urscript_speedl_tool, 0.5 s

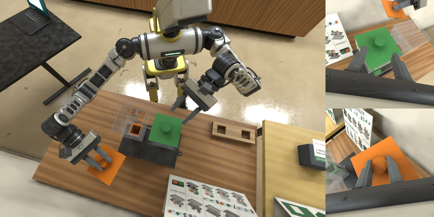R -220 575 21, 60 59 -54, -70 6 -71, 29. L 57 481 178, -61 62 -49, -63 -1 78, 52. Base. Camera 933, 0 92 39, 100 1 0

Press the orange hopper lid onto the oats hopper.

speedl(in_tool([0.093, -0.140, -0.112, 0.16, -0.11, -0.16]), a=5) # right
rq_move(214) # right
speedl(in_tool([0.000, 0.000, 0.000, 0.00, 0.00, 0.00]), a=5) # left
rq_move(135) # left
set_base([0.000, 0.000, 0.000])
